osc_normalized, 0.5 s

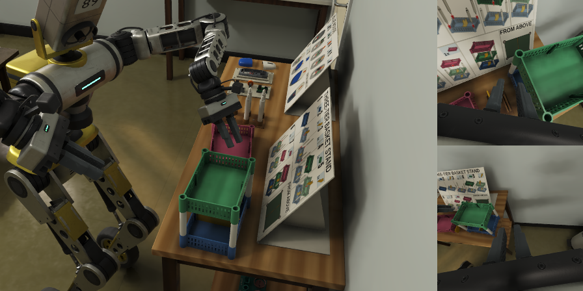R 456 -367 406, 63 43 -64, 56 -83 0, 15. L 510 101 190, 59 -17 -79, -31 -95 -2, 23. Base. Camera 909 -804 920, -35 72 -60, 88 47 4

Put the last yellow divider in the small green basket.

[0.000, 0.000, 0.000, 0.000, 0.000, 0.000, 0.73, -0.145, 0.101, -0.181, -0.007, -0.044, 0.519, 0.59, 0.000, 0.000, 0.000]
